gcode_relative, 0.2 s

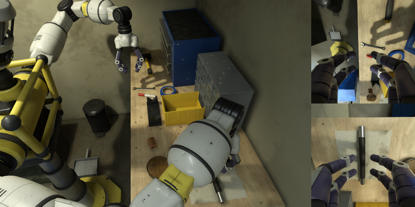R 856 -330 81, 0 0 -100, -100 10 0, 50, tips 29 -38 235, 29 38 235, -29 38 234, -29 -38 234. L 576 416 191, -1 -14 -99, 99 -10 0, 52, tips 29 39 234, 29 -39 235, -29 -39 235, -29 39 235. Camera 562 -723 883, 10 73 -68, 98 -20 -6

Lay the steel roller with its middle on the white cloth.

T1 G91 G1 X-20.6 Y1.7 Z31.6
T2 G91 G1 X0.1 Y-0.1 Z0.0 A0.0 B0.0 C0.0 S51.7
